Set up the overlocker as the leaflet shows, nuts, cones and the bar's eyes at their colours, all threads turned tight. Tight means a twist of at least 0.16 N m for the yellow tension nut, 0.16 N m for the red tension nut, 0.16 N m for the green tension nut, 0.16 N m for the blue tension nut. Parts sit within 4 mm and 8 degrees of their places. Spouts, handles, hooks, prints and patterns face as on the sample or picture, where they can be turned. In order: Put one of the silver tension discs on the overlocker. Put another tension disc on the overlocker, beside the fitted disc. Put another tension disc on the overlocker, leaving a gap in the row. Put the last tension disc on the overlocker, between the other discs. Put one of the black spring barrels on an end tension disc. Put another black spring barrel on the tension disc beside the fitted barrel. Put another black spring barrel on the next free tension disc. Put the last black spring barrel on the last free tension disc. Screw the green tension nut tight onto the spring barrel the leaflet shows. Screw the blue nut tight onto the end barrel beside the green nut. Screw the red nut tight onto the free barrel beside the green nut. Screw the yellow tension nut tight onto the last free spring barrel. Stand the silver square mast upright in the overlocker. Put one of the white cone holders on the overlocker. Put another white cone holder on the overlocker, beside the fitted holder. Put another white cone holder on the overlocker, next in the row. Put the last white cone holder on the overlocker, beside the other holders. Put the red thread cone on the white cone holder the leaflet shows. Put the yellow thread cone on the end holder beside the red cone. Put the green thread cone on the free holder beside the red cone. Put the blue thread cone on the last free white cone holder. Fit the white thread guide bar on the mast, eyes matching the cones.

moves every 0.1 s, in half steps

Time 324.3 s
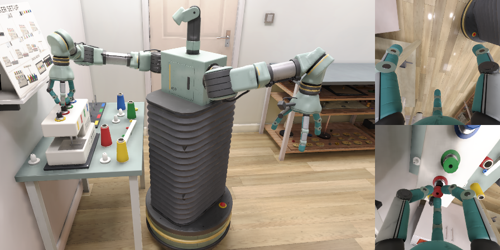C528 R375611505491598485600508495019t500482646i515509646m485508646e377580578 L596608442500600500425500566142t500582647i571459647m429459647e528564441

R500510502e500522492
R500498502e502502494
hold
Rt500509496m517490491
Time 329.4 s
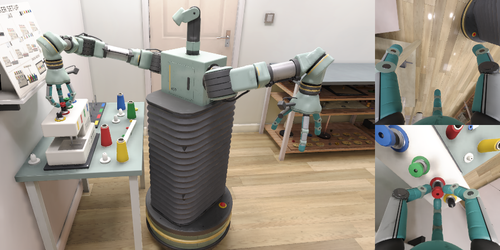C528 R375612504500600500552500414025t500478645i517510645m483510645e381568573 L596608442500600500425500566142t500582647i571459647m429459647e528564441

R500498504500394500500t500499501i501500501m499500501
R500498504498382500500i504502502m497502502
R500498504498378500500m496503502
R502498504498378500500m497503502e498530488
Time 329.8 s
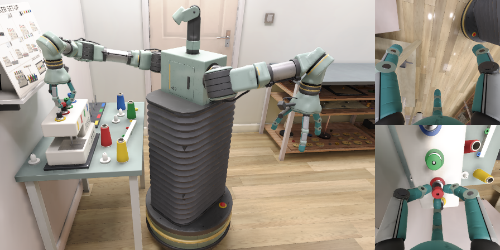C528 R375612504501600500592499461028t500478646i519511646m481511646e379574572 L596608442500600500425500566142t500582647i571459647m429459647e528564441

R502498502500378502500m499501500e502514490
R502498502500384502500e502506494
R500498502500416502500
R500496502500454500500
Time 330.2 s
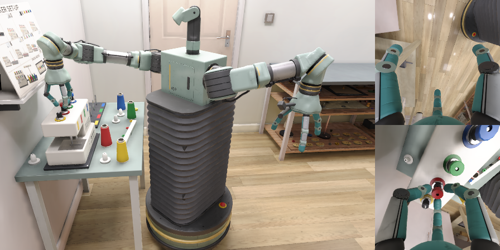C528 R375613504500600500597500524030t500477646i520512647m480512646e379576571 L596608442500600500425500566142t500582647i571459647m429459647e528564441

hold
hold
hold
Rt500503500i496498500m503498500
R502498504500502500500t500504501i495497500
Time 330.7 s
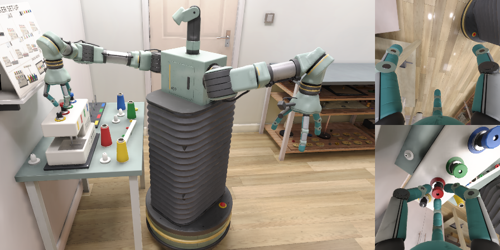C528 R375612504500600500595500531029t500478646i520512647m480511646e379576571 L596608442500600500425500566142t500582647i571459647m429459647e528564441

Rm504498501
R502498504500510500500t500504500i495497500m504498500
R500498502500548500500t500506500i499500500m504498500
R500498502500590500500t500503498i496498498m503498498
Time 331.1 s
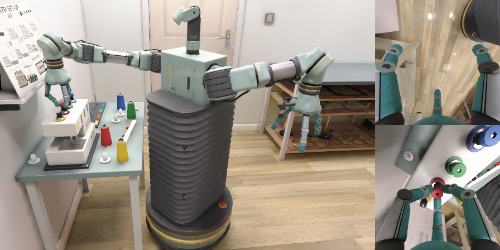C528 R375612504500600500597500524021t500481647i516509647m484510647e379575571 L596608442500600500425500566142t500582647i571459647m429459647e528564441

R500498502500624500500t500508496i490495494m509494495
R502498504500636500500t500512494i484491491m514490492
R500498504500640500500t500514493i483490490m516490490
R500496502498640500500t500513494m515490491
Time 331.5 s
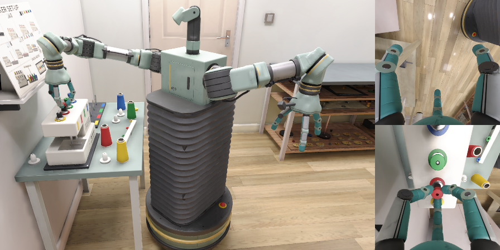C528 R375613504500600500589500454019t500483646i515509646m485509646e380568573 L596608442500600500425500566142t500582647i571459647m429459647e528564441

R500496502498640500500i484491491
R500496502500640500500
R500496504500642500500
R500496502500642500500
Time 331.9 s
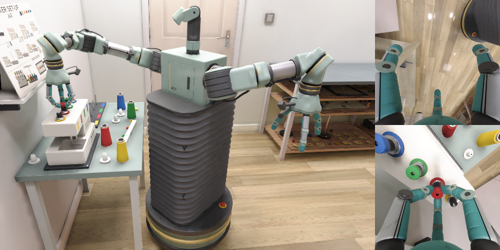C528 R375613504500600500529500404018t500483646i515509646m485509646e382561574 L596608442500600500425500566142t500582647i571459647m429459647e528564441

R500496504500642500500
R502496504500640500500
R502496504500642500500
R500496504500642500500e516470494
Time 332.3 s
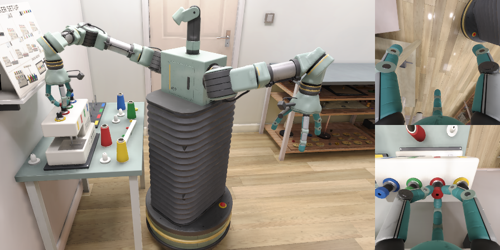C528 R375613504500600500452500412018t500483646i515509646m485509646e385554574 L596608442500600500425500566142t500582647i571459647m429459647e528564441

R500496504500642500500e512482494
R500496504500640500500e506492494
R502496504500640502500e502500494
R502496504500640502500e500504494
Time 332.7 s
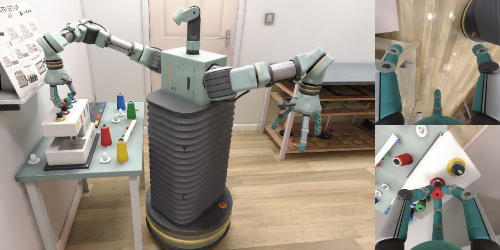C528 R375613504500600500404500473018t500483646i515509646m485509646e387551574 L596608442500600500425500566142t500582647i571459647m429459647e528564441

R502498502500642502500
R502498504498634500500
R502496502500598500500i485490491m514489492
R502496504500554500500
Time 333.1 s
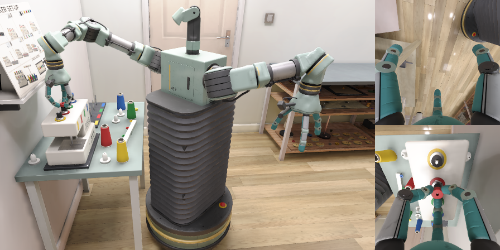C528 R375613504500600500411500546018t500483646i515509646m485509646e388548574 L596608442500600500425500566142t500582647i571459647m429459647e528564441

R500496502500520500500
hold
hold
hold
R502498504500498500500t500507497i492495496m507494496
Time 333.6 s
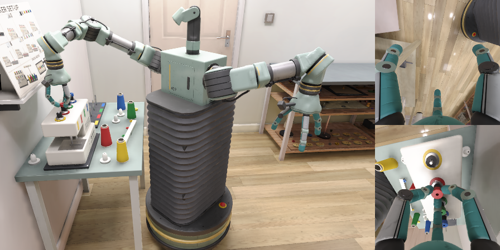C528 R375613504500600500415500553019t500483646i515509646m485509646e389548573 L596608442500600500425500566142t500582647i571459647m429459647e528564441

R502498504500490500500t500501500i499500500m501500500
R502498504500454500500t500498500i501501500m499501500
R502498502500410500500t500497500i502501500m498501500
R500498502500378500500t500496499i503501499m497502499
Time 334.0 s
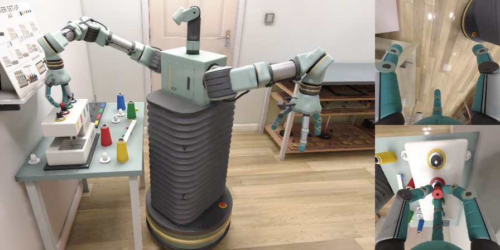C528 R375613504500600500406500535023t500481647i516511647m483510647e387550574 L596608442500600500425500566142t500582647i571459647m429459647e528564441

R500498502500364500500t500497500
R498498502500360500500m498501500
R500498504500358500500t500499500
R500498504500358500500t500499500i501500501m499500501
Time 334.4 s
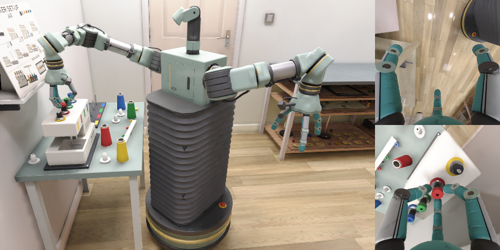C528 R375613504500600500409500459028t500478646i519511646m481512646e384557574 L596608442500600500425500566142t500582647i571459647m429459647e528564441

R500498504500358500500
R500498502500358500500
R500498502500360500500
R500498502500360500500
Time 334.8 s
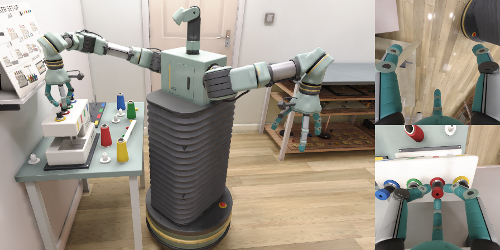C528 R375613504500600500466500406030t500477646i520511647m480512647e381564574 L596608442500600500425500566142t500582647i571459647m429459647e528564441

R500498504500360500500e490552484
R500498504500358500500
R500498502500358500500
R500498502500358500500
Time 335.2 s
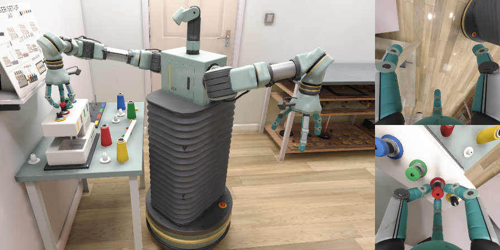C528 R375613504500600500544500410029t500477646i520511647m480512647e380572573 L596608442500600500425500566142t500582647i571459647m429459647e528564441

R502498502500358500500
R502498502500358500500e500524490
R502498502500358500500e502510490
R500498502500360502500e502500494
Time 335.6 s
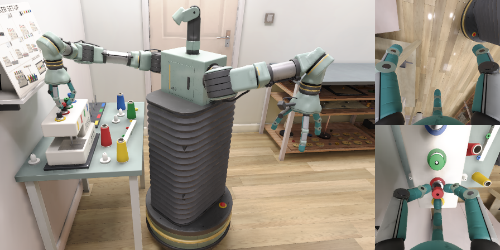C528 R375613504501600500595499469029t500477646i520511647m480512647e379576571 L596608442500600500425500566142t500582647i571459647m429459647e528564441

R500498504500366502500e502500496
R500498504500404500500
R500496504500446500500
hold
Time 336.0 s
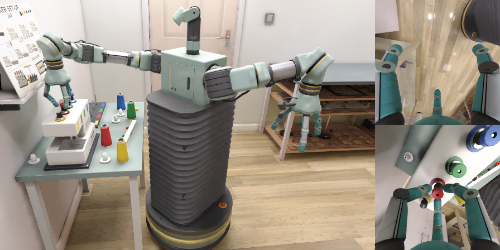C528 R375613504500600500596500529029t500477646i520511647m480512647e379576571 L596608442500600500425500566142t500582647i571459647m429459647e528564441

hold
hold
hold
R502498502t500505500i495497500m504497500
R502498502500502500500
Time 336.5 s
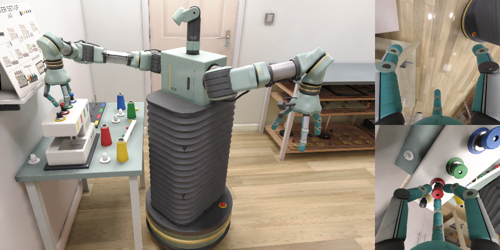C528 R375613504500600500595500531026t500479646i518510647m482511647e379576571 L596608442500600500425500566142t500582647i571459647m429459647e528564441

R502498502500504500500i495497500m505497500
R500498502500512500500t500505500i495497500m501499500
R500498502498548500500t500502499i495498498m504498498
R500498502498588500500t500507496i489494494m510494494
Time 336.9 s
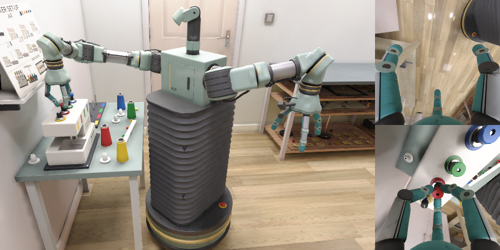C528 R375613504500600500598500517021t500482647i516509648m483510647e380575571 L596608442500600500425500566142t500582647i571459647m429459647e528564441

R500498504498622500500t500511494i484491490m515491491
R500498504500636500500t500509496i487493493m512492494
R500496502500640500500
R500496502500640500500t500510496i486493492m513492493
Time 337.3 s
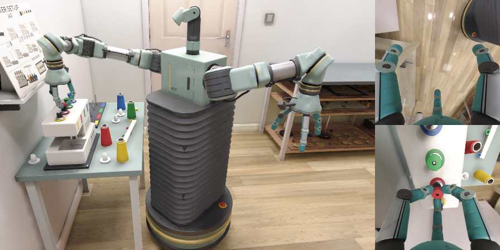C528 R375613504500600500584500446019t500482646i515508647m484509646e380568573 L596608442500600500425500566142t500582647i571459647m429459647e528564441

R500496502500642500500t500511495i484492491m515491492
R500496504498642500500t500512494i483491490
R500496504498642500500
R500496504500640500500
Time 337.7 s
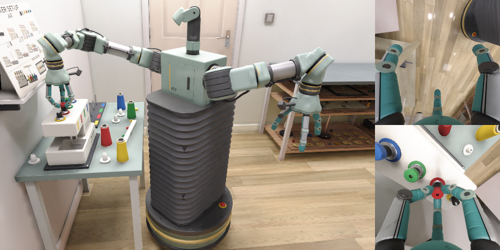C528 R375613504500600500519500402019t500483646i515508647m484509646e382561574 L596608442500600500425500566142t500582647i571459647m429459647e528564441

R500496502500640500500
R500496502500640500500
R500496502500642500500
R500496504500642500500e514472494
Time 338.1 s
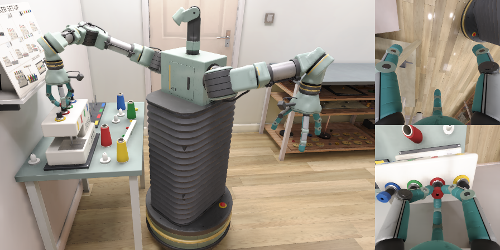C528 R375613504500600500443500418019t500483646i515508646m484509646e385554574 L596608442500600500425500566142t500582647i571459647m429459647e528564441

R500496504498642500500e510480494
R500498504498642500500e504492496
R500496504500640500500e502500494
R500496502500642500500e500506492
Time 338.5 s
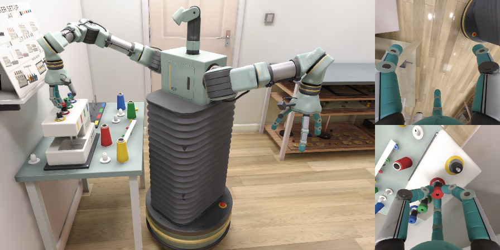C528 R375613504500600500401500483019t500483646i515508647m485509646e386551574 L596608442500600500425500566142t500582647i571459647m429459647e528564441

R500496502500640500500
R500496502500634500500
R500496504500598500500
hold
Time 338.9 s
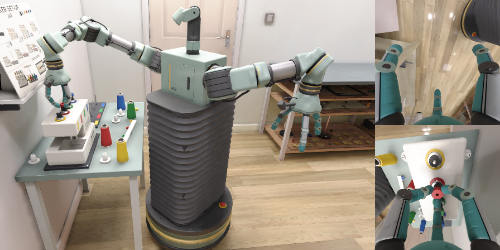C528 R375613504500600500413500549019t500482646i515508646m484509646e388549573 L596608442500600500425500566142t500582647i571459647m429459647e528564441

hold
hold
hold
Rt500509496i487494493m512493494
R502496502500490500500t500503499i496498498m504498498
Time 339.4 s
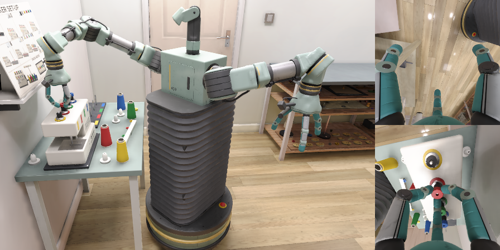C528 R375613504500600500415500553019t500482646i515508646m484509646e388548573 L596608442500600500425500566142t500582647i571459647m429459647e528564441

R502496502500454500500t500499500i501500500m499500500
R500498502500410500500t500498500i502501500m498501500
R500498504498378500500t500497500i503501500m498502500
R500498504498364500500t500497500m498501500
